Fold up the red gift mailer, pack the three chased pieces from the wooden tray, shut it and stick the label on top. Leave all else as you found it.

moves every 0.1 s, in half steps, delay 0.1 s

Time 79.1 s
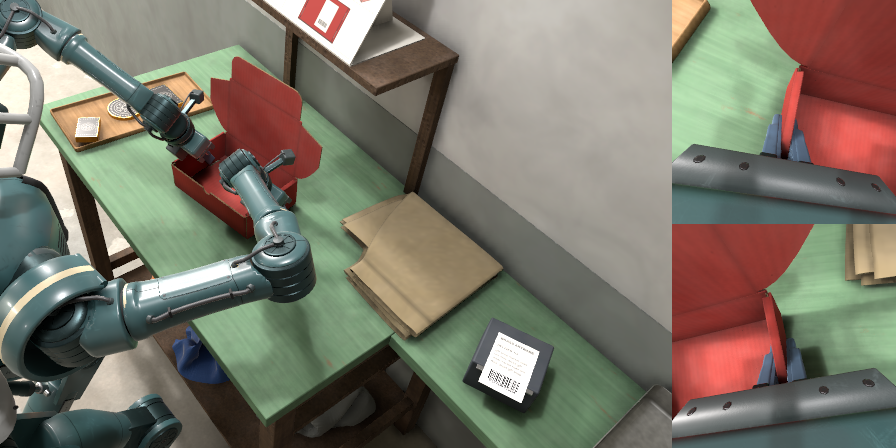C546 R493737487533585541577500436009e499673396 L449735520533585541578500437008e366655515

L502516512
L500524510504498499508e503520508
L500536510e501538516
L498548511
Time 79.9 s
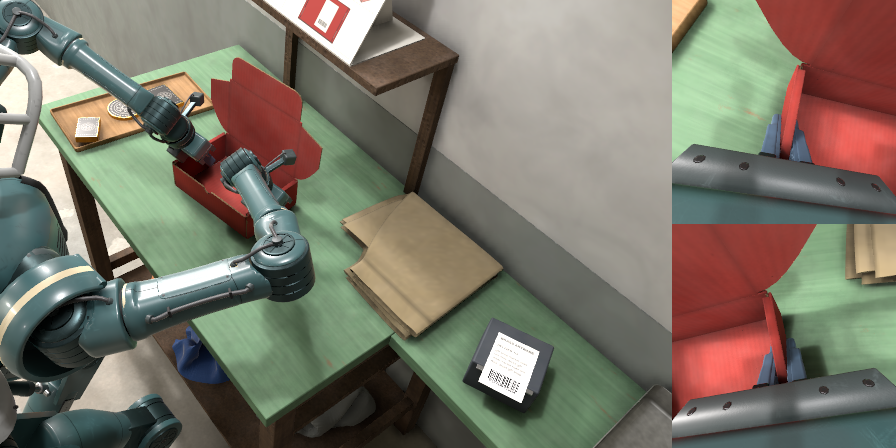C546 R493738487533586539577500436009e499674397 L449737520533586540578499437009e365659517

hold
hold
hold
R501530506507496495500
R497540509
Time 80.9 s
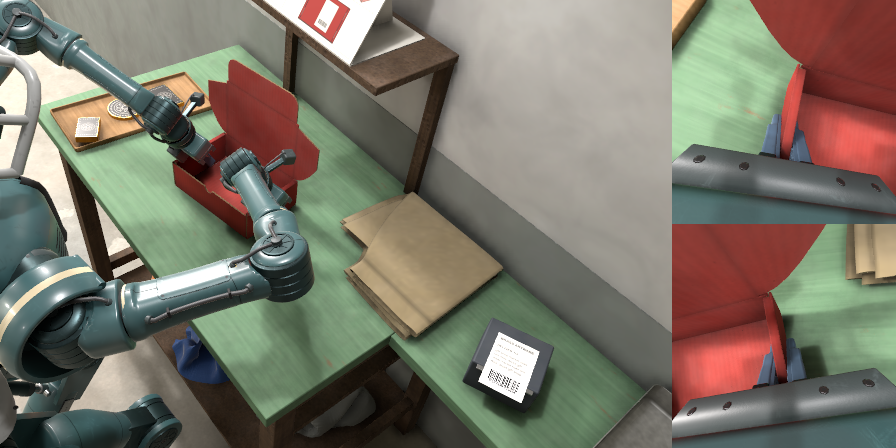C546 R493738487533586539577500436009e499674397 L449737520533586539578499437011e365660517

R499520508 L502518512
R499502508507496495513e501494494 L502498512509498494510
R503494508 L502492512
R503492506507500493514 L502490510509500494514
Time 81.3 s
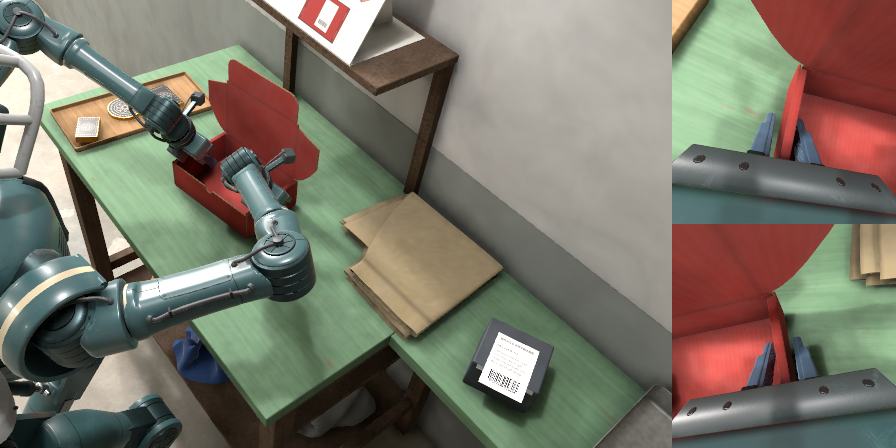C546 R493737487532586541578500438026e499673397 L449736521532585541578500438025e365659517

R498486498502500498500 L498484500502500498500
R492470489496500503525 L494468491496502503526
R482438477487494506500 L484438476490506512500
R474416466479484509500 L472414468485514519540
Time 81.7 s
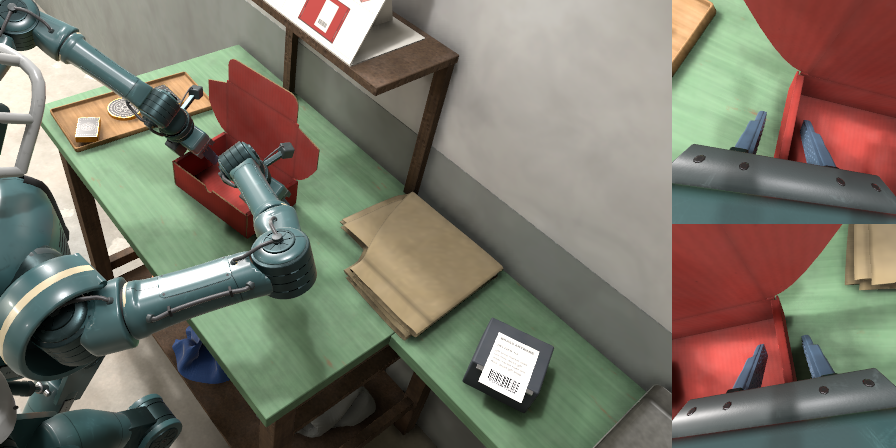C546 R491730485530587538579499439058e498669395 L447730519530587538577501437057e362655516

R479416459481468505492 L461416484485530523538
R493434455484456503500 L455440509490544524500
R505456457490448500500 L453468536493554521500
R512470462495442497500 L453486548495558519500
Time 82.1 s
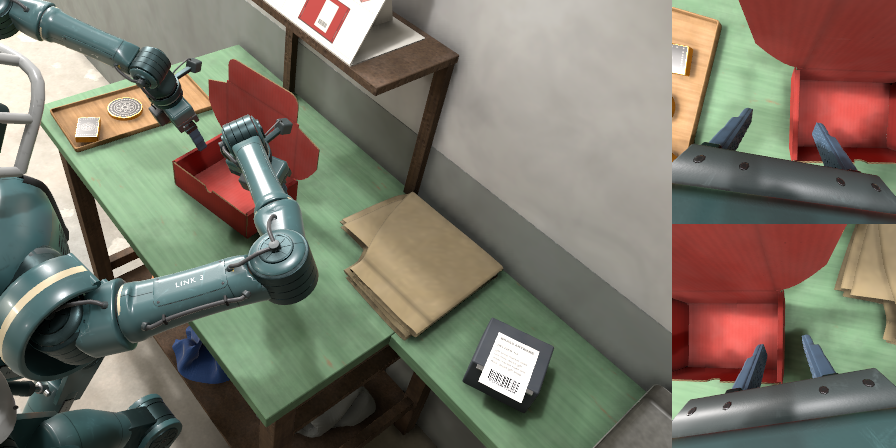C546 R489715476518592535593495464050e499664385 L438716520524594524555507417093e351653517

R516480463499442496500 L453498556497558517500e452522516
R519482465501442496500 L454498556499558516500
R519484465501442496500 L454498556499558516500
R519484465499442496500e503512457 L454498556497558517500
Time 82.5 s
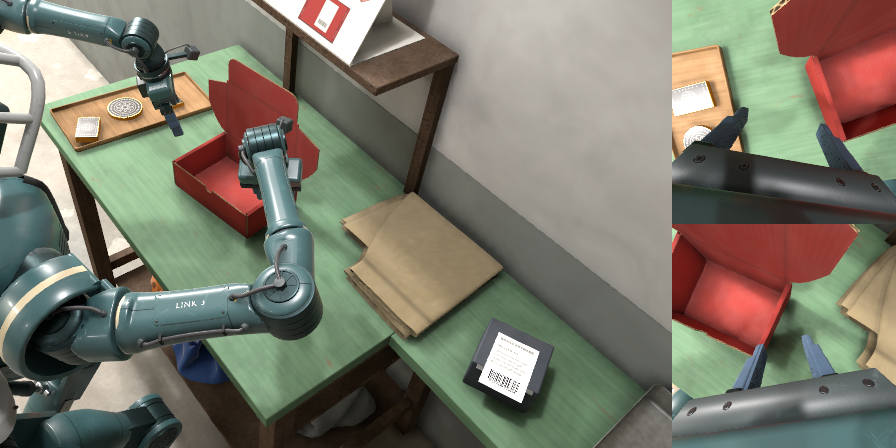C546 R493711468503591541599492511050e501668373 L427715534520597512510510401095e342658520

R520484464499442496500e501510459 L453498556497558517500
R519484467501444496500 L454498554499558516500
R516488471501454496500 L454496556499558516500
R511492480499466496500 L454498556499558516500
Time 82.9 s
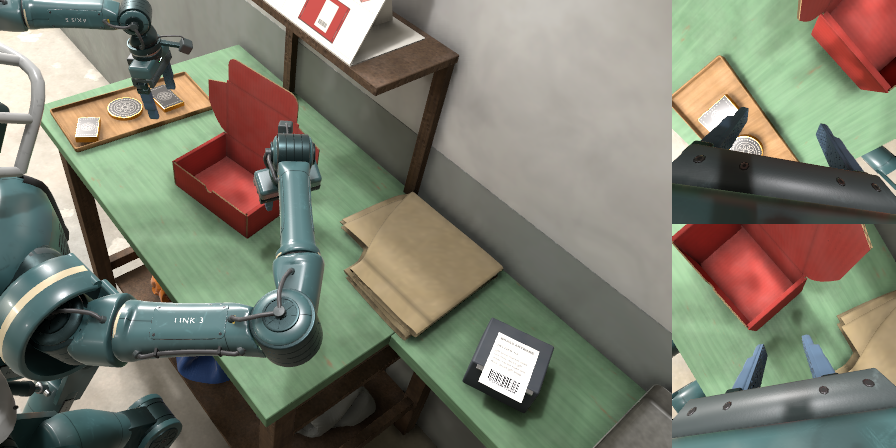C546 R497707461491591540588489545050e502670366 L418714546511599503468507405095e340661522

R504496489500482498500 L453500558498558514500
L457504560498556514500
L469524568500552512500
L484550576500544510500
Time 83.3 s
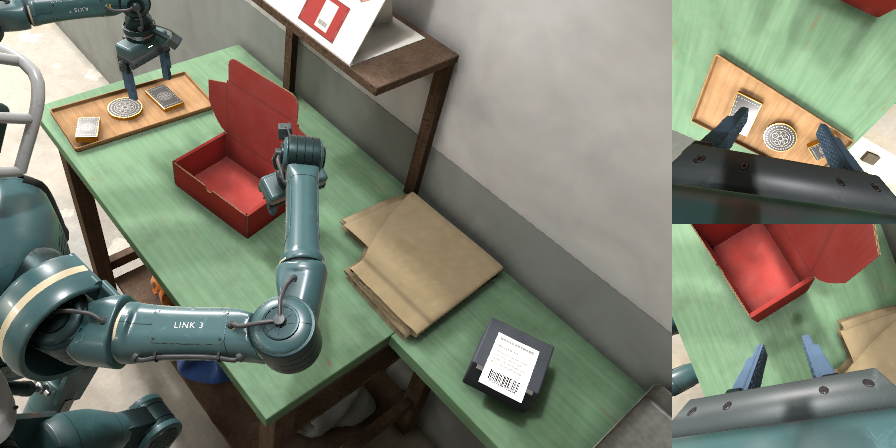C546 R497707460489591540586488550050e502671365 L410715557503600500437502422095e342665523

L501568583501530506500
L518570584501520504500
L522548575502512502500
L520524562502508500500
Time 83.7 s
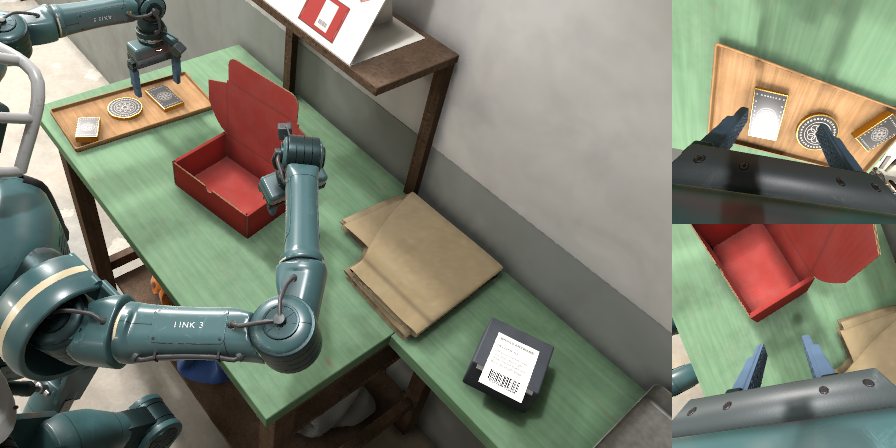C546 R497707461489591540586488550050e502671365 L412728574500600499425499434095e357674523

L512506537
L506502513502502500500
R500500500
hold
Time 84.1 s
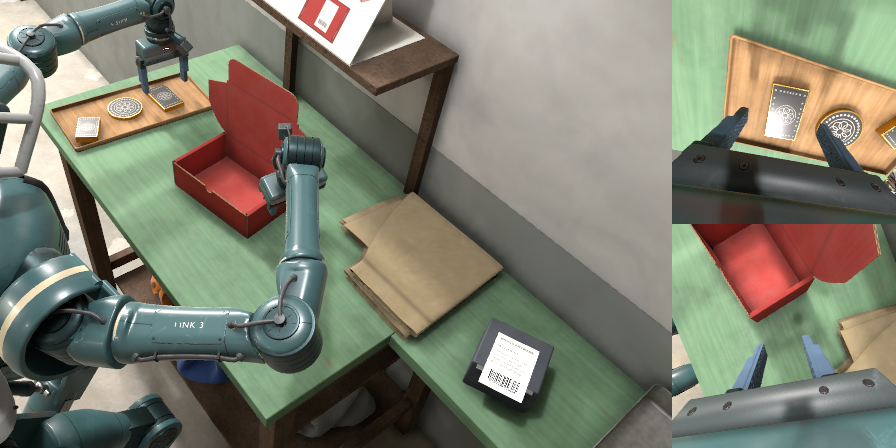C546 R497707460489591540586488550050e502671365 L414729578500600499424500435095e365676522

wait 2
R500500498 L500498500
R500498498 L502498498
L502498498
hold
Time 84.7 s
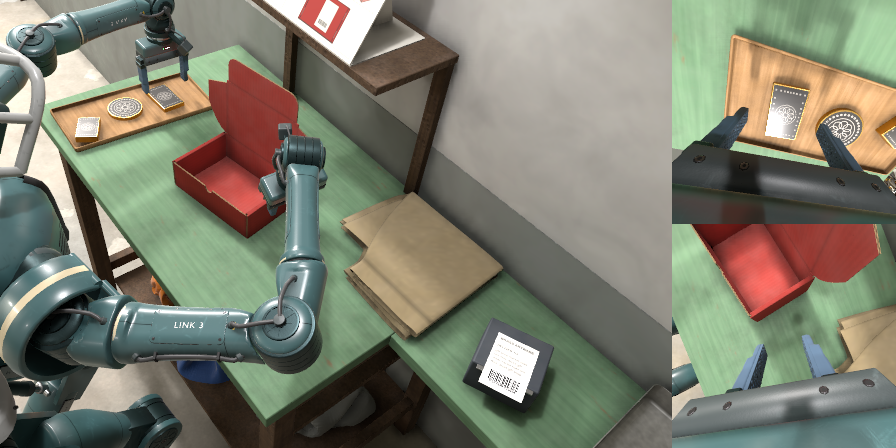C546 R497707460489591540586488550050e502671365 L414729578500600500424500435095e364676522

hold
L494520503500498500480
L491538508500494500500
L493548505
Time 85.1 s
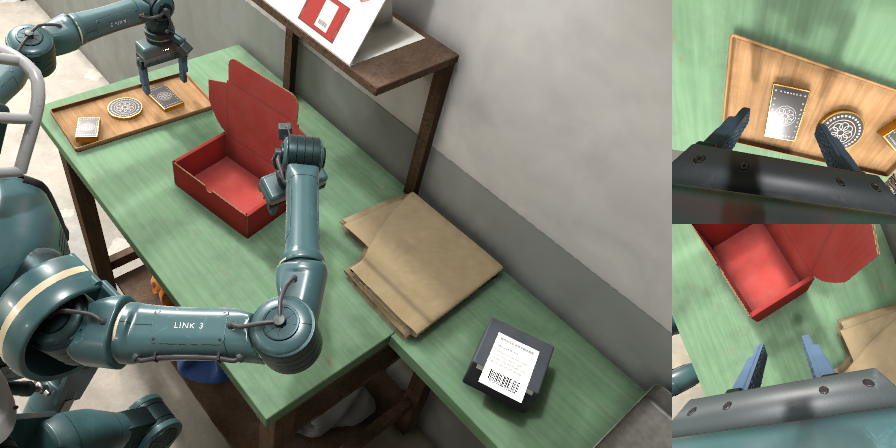C546 R497707460489591540586488550050e502671365 L413733579500600500425500434082e363678522

L498544502
L500532500
L500520500
L500508500
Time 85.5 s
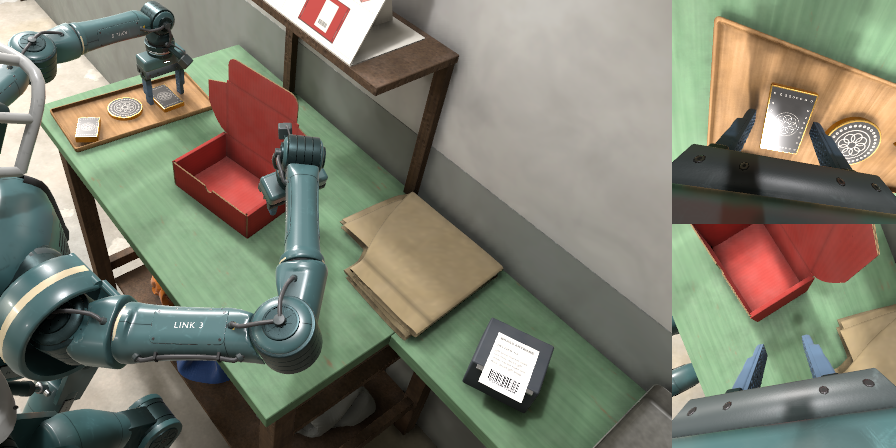C546 R497707460489591540586488550050e502671365 L413740579500600500426500433075e363681523

hold
hold
L500500500500500500460
L500500500500500500460
L500500500500500500460
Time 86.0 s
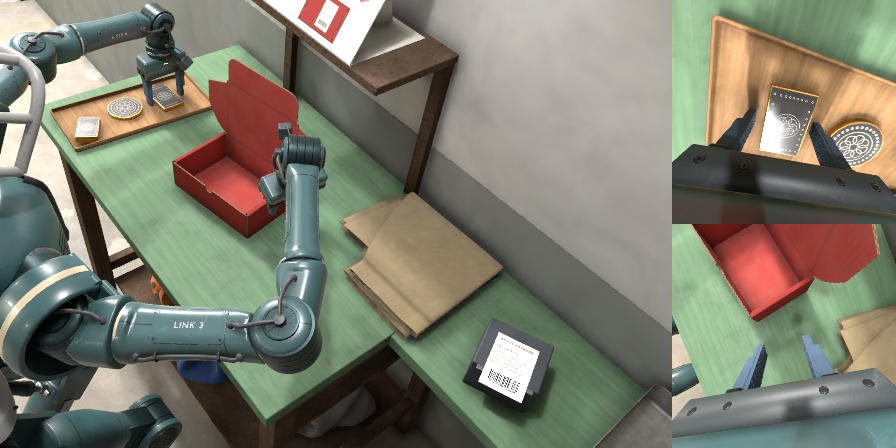C546 R497707460489591540586488550050e502671365 L413740579500600500426500433066e363681523

L500500500500500500460
L500500500500500500490
L500500500500500500490
L500500500500500500490
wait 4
L499456494
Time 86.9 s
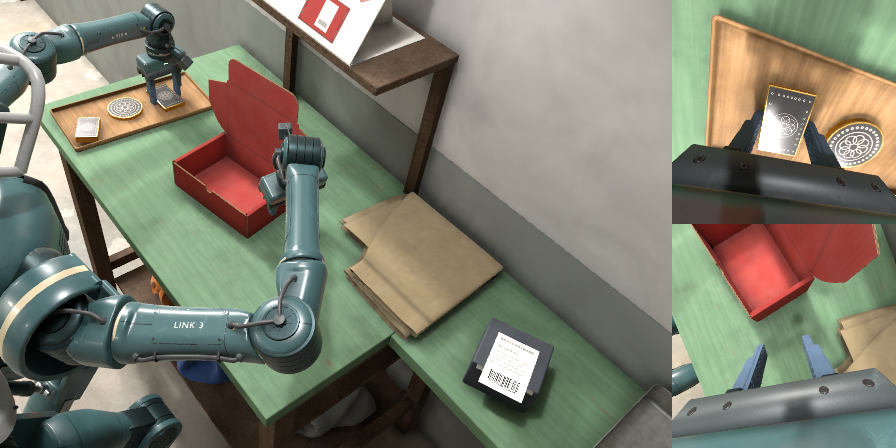C546 R497707460489591540586488550050e502671365 L413740579500600500426500433057e363681523

L497416484500498500500
L495400460500494500500e451432500
L493416434500492500500e434436503
L495430418500490500500e429446499
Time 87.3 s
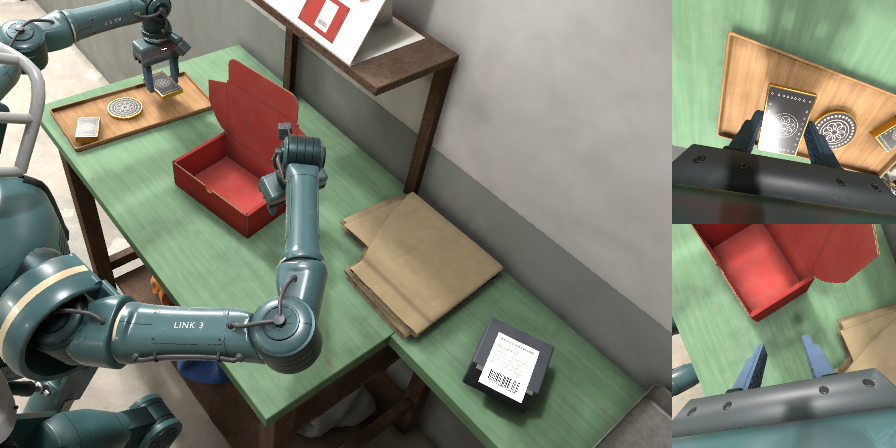C546 R497707460489591540586488550050e502671365 L412724573500600500427500431057e354669523

L501442409498490500500e444458495
L517460404498492500500
L532476399498494500500
L542490398
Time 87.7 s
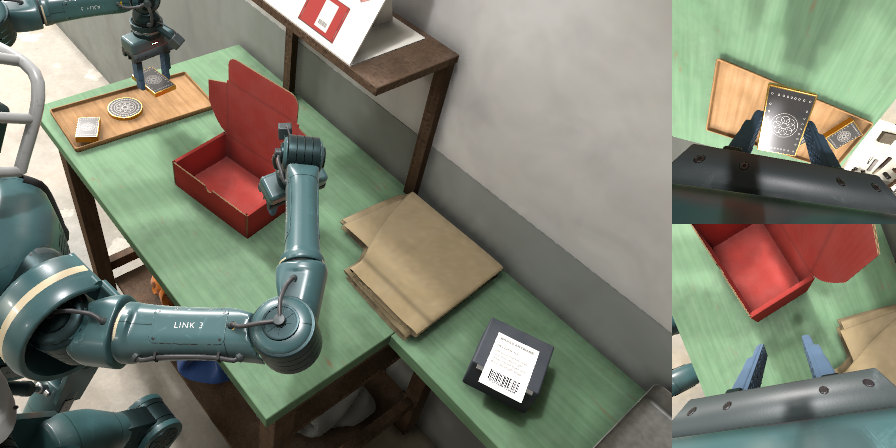C546 R497707460489591540586488550050e502671365 L414714554500600500432500427057e345662522

L547496401500496500500
L551500401500496500500
L551500401498496500500e533482489
L553500402498496500500e540480485
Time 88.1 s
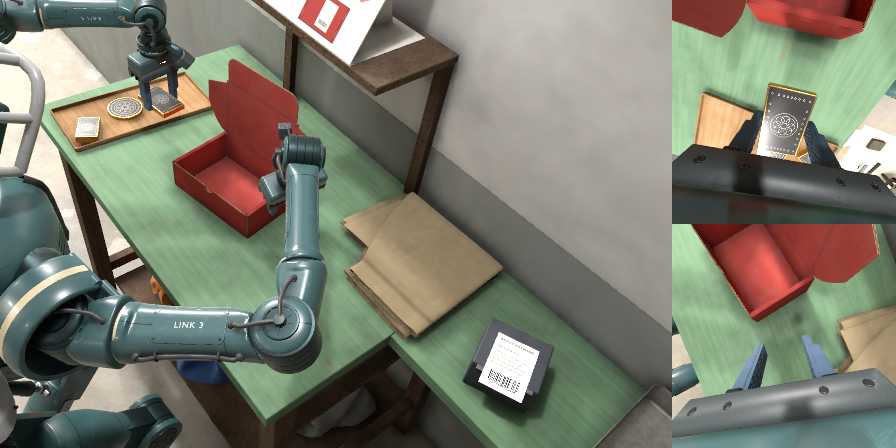C546 R497707460489591540586488550050e502671365 L423713533500600500434500425057e350659520

L555500406e548482484
L565502414500498498500
L576502423
L586502433500498500500
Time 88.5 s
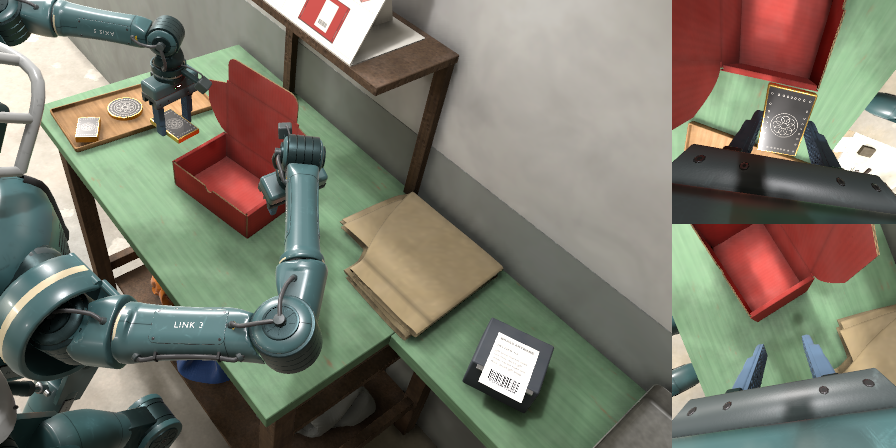C546 R497707460489591540586488550050e502671365 L436713514500600500435500424057e363656516

L591502438
L594504442
L594506444
L592508444
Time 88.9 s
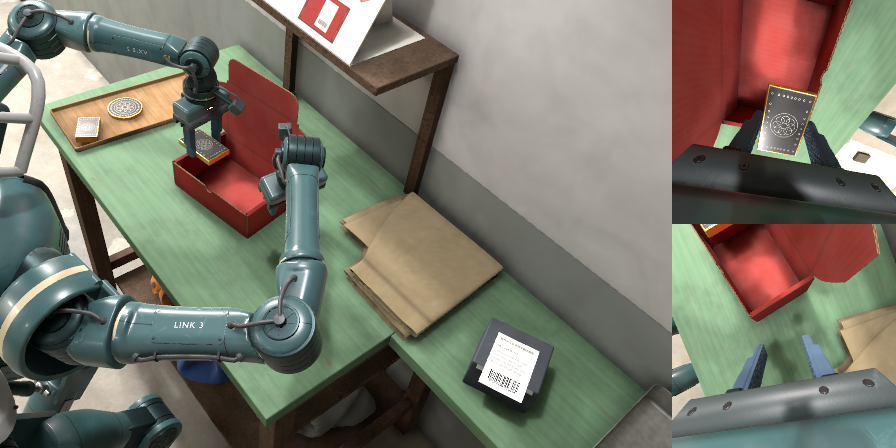C546 R497707460489591540586488550050e502671365 L455714501499600500436499423057e383658507

L589514447
L574542459
L553574475e551542463
L529598493e530546485
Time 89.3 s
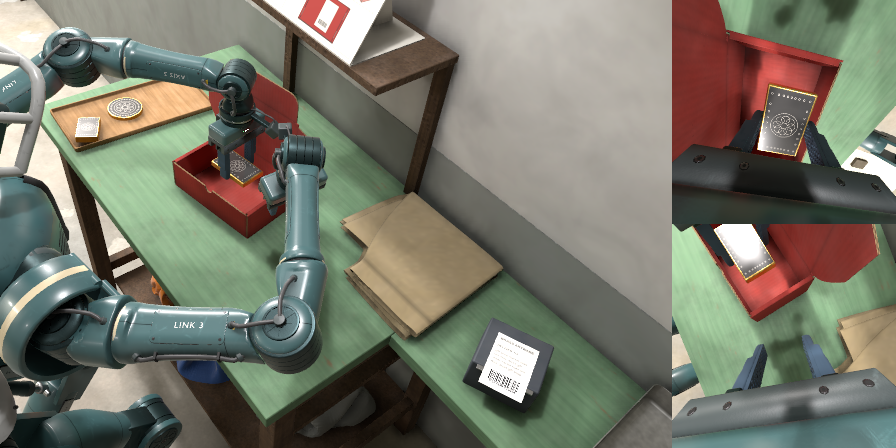C546 R497707460489591540586488550050e502671365 L472720491499600500436499423057e398665496

L513600504
L503580508
L501548504500500498511
L500520502
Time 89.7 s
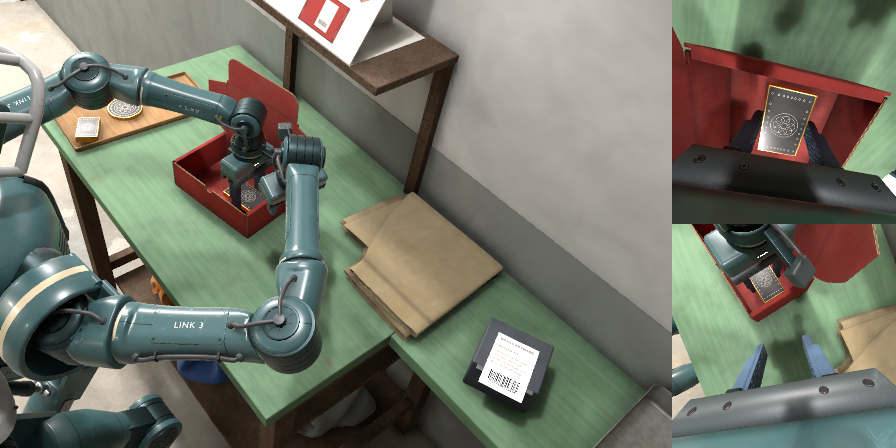C546 R497707460489591540586488550050e502671365 L475738491500600500436500423057e400673496

hold
L500500500
hold
hold
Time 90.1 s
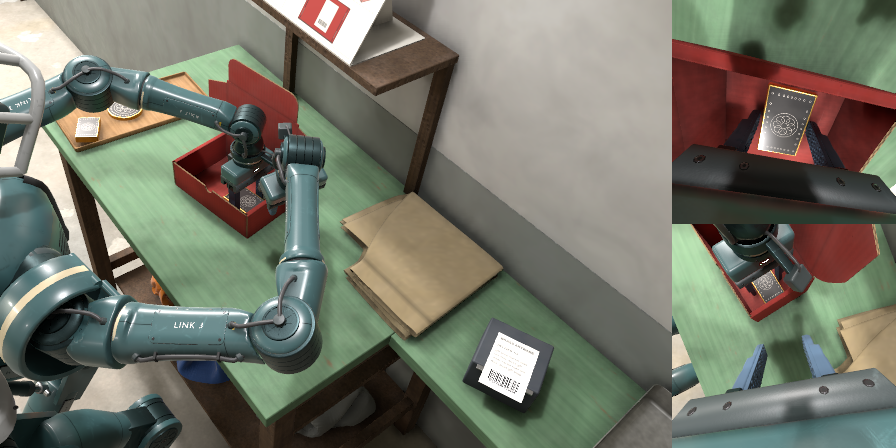C546 R497707460489591540586488550050e502671365 L475740491500600500436500423068e400674496

L500496502
L500470500
L498440500
L492408499
